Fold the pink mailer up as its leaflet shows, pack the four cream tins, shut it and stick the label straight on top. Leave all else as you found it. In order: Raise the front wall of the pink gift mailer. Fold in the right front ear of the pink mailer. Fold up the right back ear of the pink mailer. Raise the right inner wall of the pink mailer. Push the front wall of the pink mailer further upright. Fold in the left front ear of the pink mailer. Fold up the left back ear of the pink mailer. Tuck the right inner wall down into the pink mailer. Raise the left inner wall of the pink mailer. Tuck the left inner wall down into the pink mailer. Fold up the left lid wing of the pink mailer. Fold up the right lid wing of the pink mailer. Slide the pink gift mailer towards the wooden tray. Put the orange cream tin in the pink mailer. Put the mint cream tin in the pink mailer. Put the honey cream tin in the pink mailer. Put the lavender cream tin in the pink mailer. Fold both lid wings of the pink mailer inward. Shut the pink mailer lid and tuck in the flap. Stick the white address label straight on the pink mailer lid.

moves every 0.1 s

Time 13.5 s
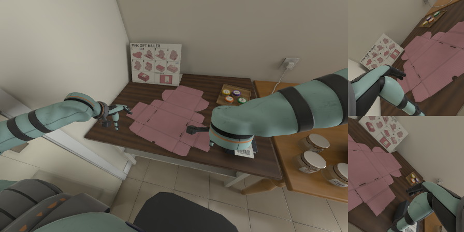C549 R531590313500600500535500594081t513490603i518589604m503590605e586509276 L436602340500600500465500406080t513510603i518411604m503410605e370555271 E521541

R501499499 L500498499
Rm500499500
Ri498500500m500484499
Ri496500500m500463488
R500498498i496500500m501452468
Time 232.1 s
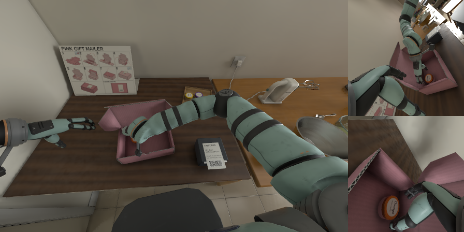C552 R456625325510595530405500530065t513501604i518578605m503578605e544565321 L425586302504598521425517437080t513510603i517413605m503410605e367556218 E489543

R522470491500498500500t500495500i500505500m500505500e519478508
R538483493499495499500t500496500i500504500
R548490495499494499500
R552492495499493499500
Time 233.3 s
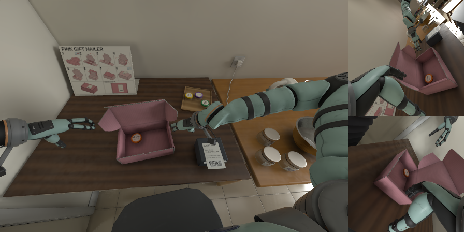C551 R517615327506596528400504509073t513496604i518582605m503582605e602543310 L424586302504598521425517437080t513510603i517413605m503410605e366556218 E489543

R545502524498502499500
R542503529497504499500
R537504534497506499500
R533505537497508500500
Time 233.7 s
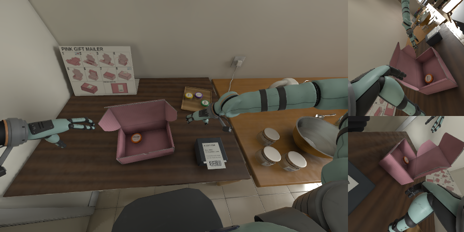C551 R534617341509597523401505516073t513496604i518582605m503582605e610536302 L424586302504598521425517437080t513510603i517413605m503410605e366556218 E489543

R530506540497509500500
R527506543498509500500
R524505545498509501500
R522505546498509502500
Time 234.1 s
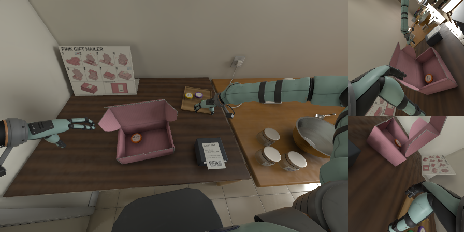C551 R546620360510598518404505529073t513496604i518582605m503582605e609537303 L424586302504598521425517437080t513510603i517413605m503410605e366556218 E489543

R519505546498508502500
R517505546498508502500
R515505547499507502500
R513504547499506503500
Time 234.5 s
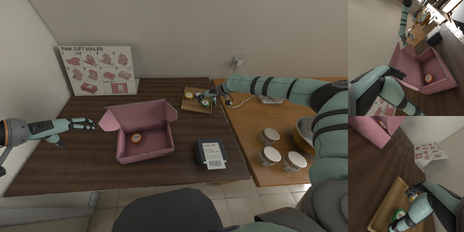C551 R553623381508599513408502539073t513496604i518582605m503582605e604547309 L424586302504598521425517437080t513510603i517413605m503410605e366556218 E489543

R511503538500505503500
R507502527500504502500e480515512
R503500514
hold
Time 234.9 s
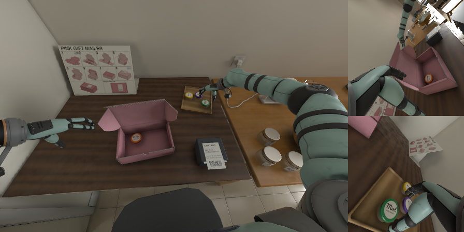C552 R556624391506599512410500544073t513496604i518582605m503582605e596554313 L424586302504598521425517436080t513510603i517413605m503410605e366556217 E489543

R500498499
hold
R500501499
R500508499
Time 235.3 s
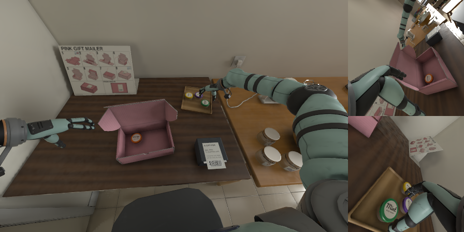C552 R556625391506599512410500544073t513496604i518582605m503582605e596554313 L424586302504598521425517437080t513510603i517413605m503410605e366556217 E489543

R500515500
R501518500
R500517499501500500500t500502500i500498500m500498500
R500515499t500506501i500497501m500499500
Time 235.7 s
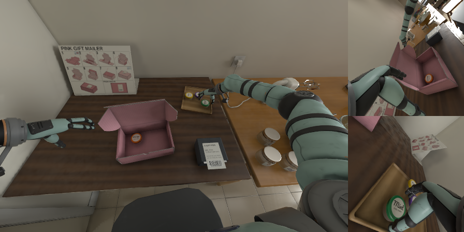C552 R556633391506599513410500543072t513497604i518581605m503582605e594560314 L424586302504598521425517437080t513510603i517413605m503410605e366556217 E489543

R500513499t500502500i500499500m500498500
R500512499
R501510499
R501506498t500499500
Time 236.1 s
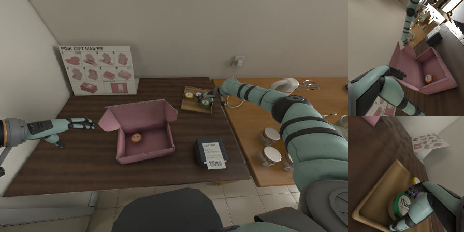C552 R556638392506599513410500544069t513499604i518581605m503581605e592564314 L424586302504598521425517437080t513510603i517413605m503410605e367556217 E489543

hold
Rt500506500i500495500m500495500
Rt501505500
R501501499i500495500m500495500
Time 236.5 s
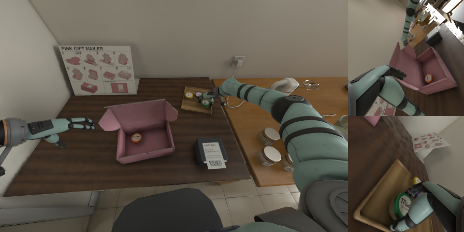C551 R556638392507599513410501544064t512499604i518577605m504576605e592564314 L424586302504598521425517437080t513510603i517413605m503410605e367556218 E489543

Rt501507500i500495500m500495500
Ri500495500m500495500
Rt500507501i500495500m500495500
Rt500507501i500495500m500495500
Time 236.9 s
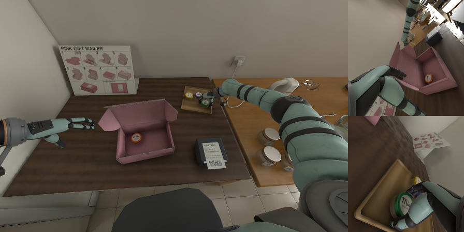C552 R556639392507599513410500544053t513505604i518571605m504571605e591565314 L424586302504598521425517437080t513510603i517413605m503410605e366556217 E489543

Rt500506500i500495500m500495500
Rt500504500i500495500m500495500
Rt500498500i500501500m500498500
Rt500504500i500497500
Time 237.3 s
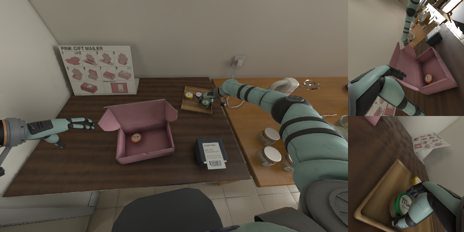C552 R556639392506599513410500544050t513505605i518570605m504568606e592565314 L424586302504598521425517437080t513510603i517413605m503410605e366556217 E489543

Rt500511499i500494499m500498499
Rt501516499i500491499m500497499
Rt501514499m500496499
Rt501515499i500489499m500494499
hold
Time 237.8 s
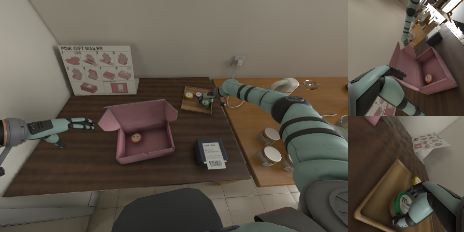C552 R556639392506599513410500544047t513508605i518568605m503567605e592565314 L424586302504598521425517437080t513510603i517413605m503410605e366556217 E489543

hold
Ri499490499
hold
R499498499
R499497498
hold
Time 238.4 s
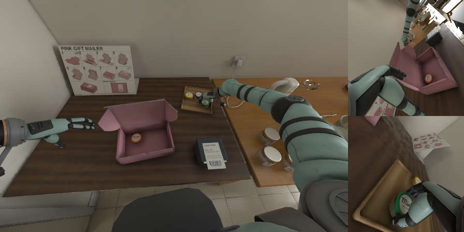C552 R556638391506599513410500544047t513508605i518568605m503567605e592564314 L424586302504598521425517437080t513510603i517413605m503410605e366556217 E489543

R500498499
hold
R500497499
R500492498
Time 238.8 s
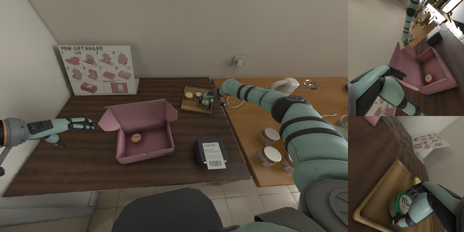C552 R556638392506599513410500544047t513508605i518568605m503567605e592564314 L424586302504598521425517437080t513510603i517413605m503410605e366556217 E489543

R500486498
R500478498
R500472496
R494476482500498500500
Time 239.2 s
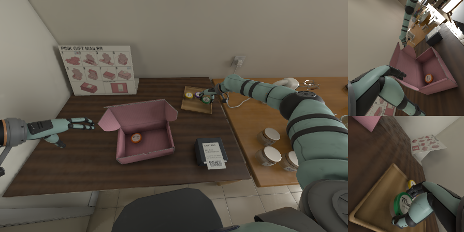C552 R555630391506599513410500544047t513508605i518568605m503567605e595558313 L424586302504598521425517437080t513510603i517413605m503410605e366556217 E489543

R488484464501497500500
R485487455501496500500
R484487452500494500500
R482487452500493500500
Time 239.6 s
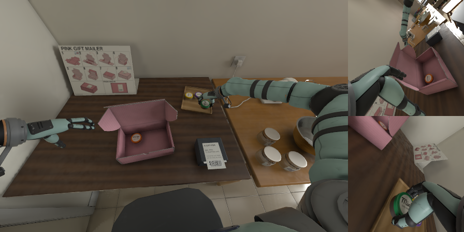C552 R549624374506599515407500538047t513508605i518568605m503567605e606548307 L424586302504598521425517437080t513510603i517413605m503410605e366556217 E489543

R480487453500493500500
R479488453500492500500
R478488453500492500500e503483495
R475488454499491500500e501484497
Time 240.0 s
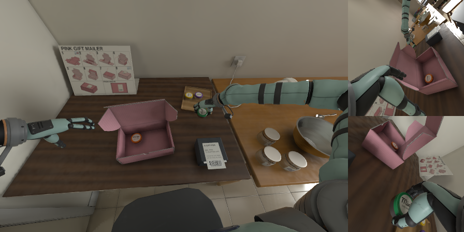C552 R540619354505598517404500528047t513508605i518568605m503567605e610539302 L424586302504598521425517437080t513510603i517413605m503410605e366556218 E489543

R473489455499490501500
R471490457499490501500
R468491460499491500500
R465492463499491500500
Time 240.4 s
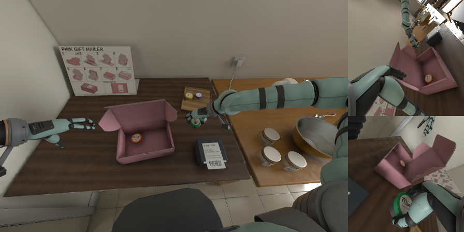C551 R527615336502599517401500514047t513508605i518568605m503567605e609537303 L424586302504598521425517437080t513510603i517413605m503410605e366556218 E489543

R462493465499491501500
R459494469498492501500
R457496473498493501500
R455497477499495501500
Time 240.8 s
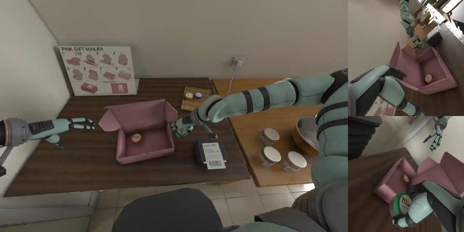C551 R510613323499599515400499502047t513508605i518568605m503567605e600540311 L424586302504598521425517437080t513510603i517413605m503410605e366556218 E489543

R454498481499496501500
R452500484499498501500
R451501487
R451502489500502501500
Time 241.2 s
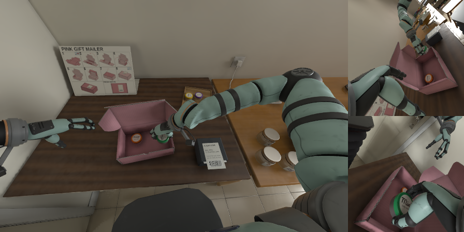C551 R488614316498599514400499498047t513508605i518568605m503567605e581547321 L424587302504598521425517436080t513510603i517413605m503410605e367556218 E489543

R452504490500503501500e450515511
R451505491500504500500e448512508
R453505492501506500500
R461504493501506500500
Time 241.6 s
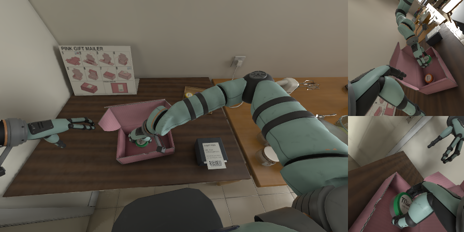C552 R467616312500599514400499505047t513508605i518568605m503567605e558552324 L424586302504598521425517436080t513510603i517413605m503410605e367556218 E489543

R472503495501504499500
R486501497
hold
R502498500500501501500
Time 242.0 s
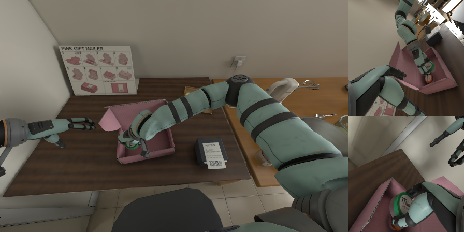C552 R459618310502599514400501508047t513508605i518568605m503567605e550554324 L425586302504598521425517437080t513510603i517413605m503410605e367556218 E489543

hold
hold
hold
Rt500515498
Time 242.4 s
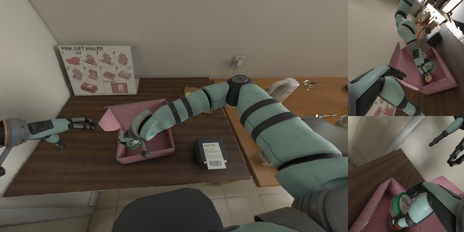C552 R459617310501599514400500509047t513508605i518568605m503567605e550554324 L425586302504598521425517437080t513510603i517413605m503410605e367556218 E489543

R501499500
R502499500
R502499500
hold
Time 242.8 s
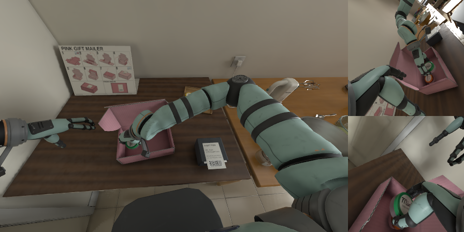C552 R459618311501599514400500509047t512508604i518568605m503567605e550555324 L425586302504598521425517437080t513510603i517413605m503410605e367556218 E489543

hold
hold
R501507499
R501516499
R501523499
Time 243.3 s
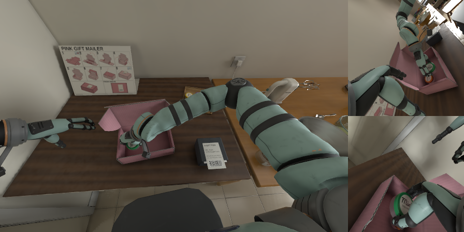C552 R459622311501599514400500509047t512508604i518568605m503567605e550558323 L425586302504598521425517437080t513510603i517413605m503410605e367556218 E489543

R501527499
R501532499
R501534499
R501525499
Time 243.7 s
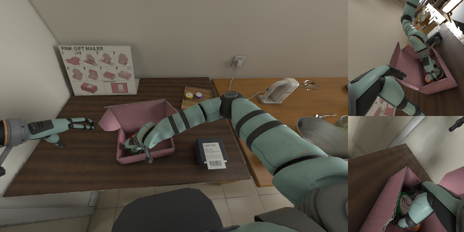C552 R459636311501599514400500509047t512508604i518568605m503567605e549569320 L425586302504598521425517437080t513510603i517413605m503410605e367556218 E489543

R502512499t500511499i500492499m500496499
R501503499t500504500i500497500m500499500
Rt500499500i500501500m500501500
Rt500499500i500502500m500502500
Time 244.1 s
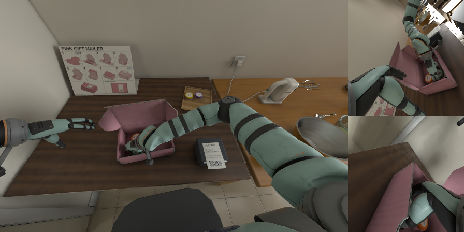C552 R459640311501599514400500509050t512506604i518570605m503568605e549571320 L425586302504598521425517437080t513510603i517413605m503410605e367556218 E489543

Rt500499500i500502500m500502500
Rt500498500i500503500m500503500
Rt500495500i500506500m500507500
Rt501494500i500506500m500508500
Rt501497500m500506500
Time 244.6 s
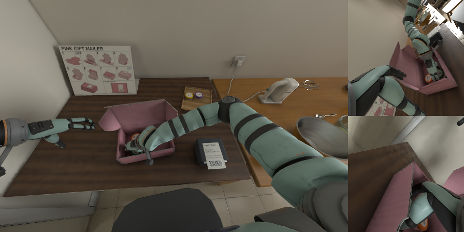C552 R459640311501599514400500509062t512501604i518576605m503576605e549571320 L425586302504598521425517437080t513510603i517413605m503410605e367556218 E489543

Ri500502500
hold
hold
R502482499
R501466499e500473508
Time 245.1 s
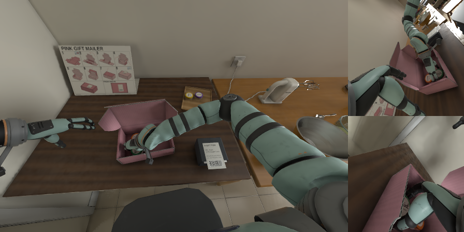C552 R459635310501599514400500509063t513501604i518577605m503577605e550569320 L425586302504598521425517437080t513510603i517413605m503410605e367556218 E489543

R501459499
R504459500t500498500i500503500m500502500
R520470501500502501500t500496500i500505500m500505500
R538482502501505502500t500496500
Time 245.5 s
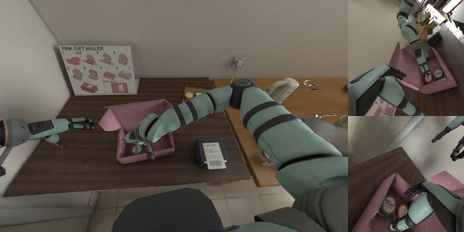C551 R465620311500599515401499512069t513499604i518580605m503580605e554558324 L425586302504598521425517437080t513510603i517413605m503410605e367556218 E489543

R548488503501505502500
R552491503502505501500
R552493504502505500500
R552495505502505500500
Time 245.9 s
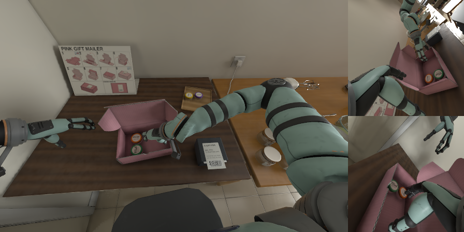C552 R486617313499598518402496519072t513497604i518581605m503582605e575555322 L424586302504598521425517437080t513510603i517413605m503410605e367556218 E489543

R551496507502505500500
R551497510502505499500e548486481
R551499514503505498500e545483478
R549500518503505498500
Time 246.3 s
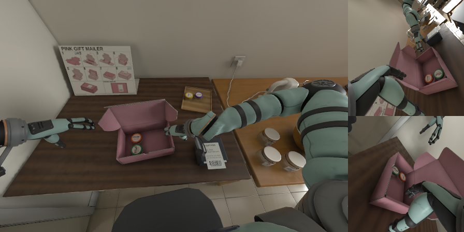C551 R508616319502598522404496526072t513497604i518581605m503582605e597550313 L424586302504598521425517437080t513510603i517413605m503410605e367556218 E489543

R545501523503505499500
R542503528503506499500
R537504534502507498500
R531504539502507498500
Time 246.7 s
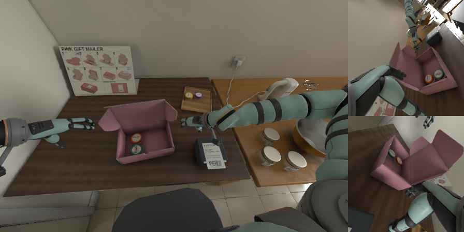C551 R526618333506597524406497535072t513497604i518581605m503582605e610545303 L424586302504598521425517437080t513510603i517413605m503410605e366556218 E489543

R525504543502508498500
R520504546502509498500
R514504547502509498500
R509503549502510498500e484500515
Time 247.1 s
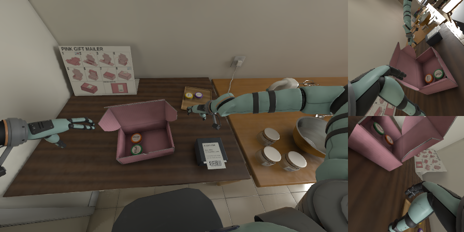C551 R534620354511596525412498547072t513497604i518581605m503582605e609544304 L424586302504598521425517437080t513510603i517413605m503410605e366556218 E489543

R505503550501510499500
R501503550501510499500
R498503550502511499500
R497503550501512499500
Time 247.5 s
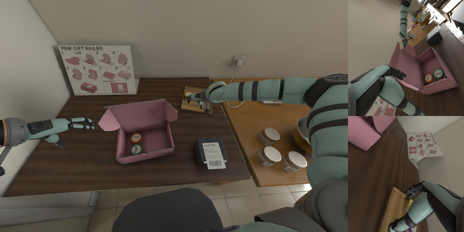C552 R535622376517596524420499560072t513497604i518581605m503582605e600545311 L424586302504598521425517436080t513510603i517413605m503410605e366556217 E489543

R495502550501512499500
R493501550501513499500
R492501550501513499500
R492501549501512499500
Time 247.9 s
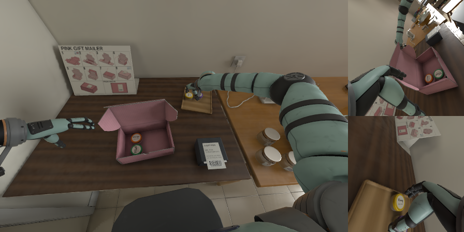C552 R532624398522595520433500574072t513497604i518581605m503582605e583550320 L424586302504598521425517436080t513510603i517413605m503410605e367556217 E489543

R492501540501511499500
R494500528501508499500
R496499514501504500500
hold
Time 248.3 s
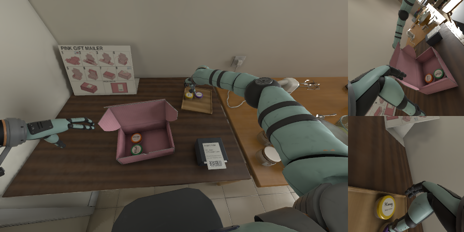C552 R531624409524595518441500581072t513497604i518581605m503582605e569556323 L425586302504598521425517437080t513510603i517413605m503410605e367556217 E489543

hold
R500499498
R500501498
R500507498
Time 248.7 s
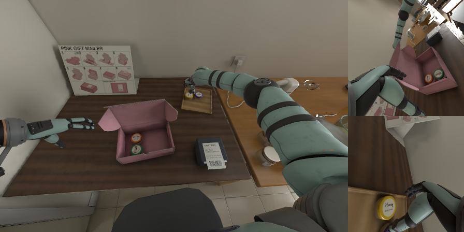C552 R530625409525595518441500581072t513497604i518581605m503582605e568556323 L424586302504598521425517437080t513510603i517413605m503410605e367556217 E489543

R501514498
R501517498
R500517498t500502500i500498500m500498500
R501515498501501500500t500506501i500497501m500499500
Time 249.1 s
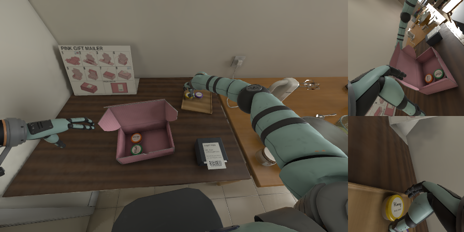C552 R530633409525595518441500581070t513498604i518581605m503581605e565562322 L424586302504598521425517437080t513510603i517413605m503410605e367556217 E489543

R501513498t500502500i500499500m500498500
R500511498
R501510498
R501505498t500499500
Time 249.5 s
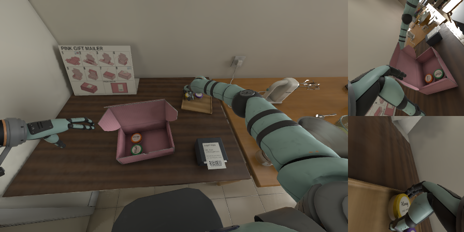C552 R530638409524595519441499581068t513499604i517580605m503580605e562566322 L424586302504598521425517437080t513510603i517413605m503410605e367556218 E489543

Rt500503500i500498500m500497500
Rt500506500i500495500m500495500
R501502499499500499500t500505500
R502502498t500505500i501494500m500495500
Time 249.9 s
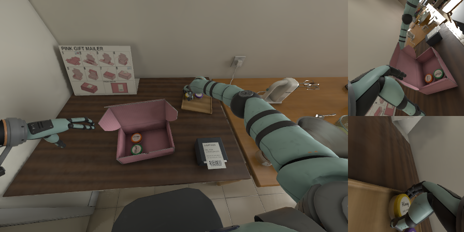C551 R530638410524595519441499581061t513504604i517578605m503576605e561567322 L424586302504598521425517437080t513510603i517413605m503410605e367556218 E489543

Rt500505500i501493501m500495500
Rt500505500m500495500
Rt500505500i501492501m500495500
Rt499500500i501493501m500499500
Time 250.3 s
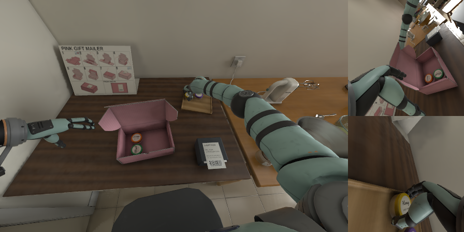C551 R530638410524595519441498581055t513507604i517578605m503571605e562567322 L424586302504598521425517437080t513510603i517413605m503410605e367556218 E489543

Rt500499500i501494500
hold
hold
Ri501492501
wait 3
Ri501493501
hold
hold
Rt500505500i501495501m500498500
Rt500511500i501492501m500496500
